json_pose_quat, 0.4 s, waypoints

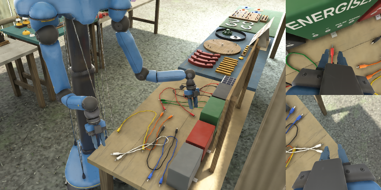R 546 -139 144, 40 0 -91, 0 -100 0, 30. L 456 574 77, 41 -1 -91, -4 -100 0, 30. Base. Camera 1408 -424 1079, -70 43 -57, 50 86 4
{"right": {"position": [0.546, -0.139, 0.144], "rotation": [0.001, 0.978, 0.000, 0.207], "gripper": 0.030}, "left": {"position": [0.456, 0.574, 0.077], "rotation": [0.003, 0.978, -0.020, 0.209], "gripper": 0.030}, "base": [0.000, 0.000, 0.000]}

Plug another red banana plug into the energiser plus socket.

{"right": {"gripper": 0.029}, "left": {"position": [0.458, 0.573, 0.024], "rotation": [-0.014, 0.977, 0.051, 0.207]}}
